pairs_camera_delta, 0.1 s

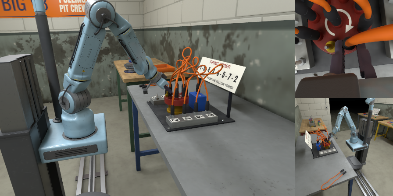R 112 -43 1047, 69 62 37, 24 29 -93, 17. Base. Camera 1297, -3 -94 -33

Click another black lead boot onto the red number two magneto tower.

position x=+1 y=+18 z=+6 rotation rx=+0.2 ry=-0.4 rz=+1.0 grip=-17 | base forward=+0 left=+0 turn_left=+0.0
